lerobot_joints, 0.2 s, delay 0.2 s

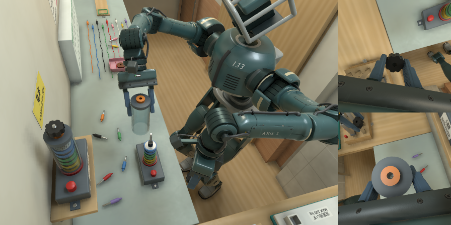R joints 112 9 -88 60 -61 70 -20, 559 83 318, 18 58 -80, 95 -30 0, 59. L joints 137 47 -127 84 112 -84 159, 526 326 256, 19 4 -98, -74 -65 -17, 35. Torso joints 364. Base. Camera 788 509 856, -42 -52 -74, -84 54 9
{"right_j1.pos": 112.5, "right_j2.pos": 9.0, "right_j3.pos": -88.1, "right_j4.pos": 60.0, "right_j5.pos": -60.9, "right_j6.pos": 70.1, "right_j7.pos": -19.6, "right_grip.pos": 53, "left_j1.pos": 136.5, "left_j2.pos": 46.5, "left_j3.pos": -127.2, "left_j4.pos": 84.2, "left_j5.pos": 112.5, "left_j6.pos": -84.3, "left_j7.pos": 159.2, "left_grip.pos": 32, "t1.pos": 364.1, "forward.pos": 0.0, "left.pos": 0.0, "turn_left.pos": 0.0}

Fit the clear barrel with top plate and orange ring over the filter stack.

{"right_j1.pos": 111.8, "right_j2.pos": 8.8, "right_j3.pos": -89.7, "right_j4.pos": 67.7, "right_j5.pos": -63.3, "right_j6.pos": 64.9, "right_j7.pos": -13.0, "right_grip.pos": 46, "left_j1.pos": 136.5, "left_j2.pos": 46.5, "left_j3.pos": -127.2, "left_j4.pos": 84.2, "left_j5.pos": 112.4, "left_j6.pos": -84.3, "left_j7.pos": 159.2, "left_grip.pos": 0, "t1.pos": 364.2, "forward.pos": -0.1, "left.pos": 0.0, "turn_left.pos": 0.0}
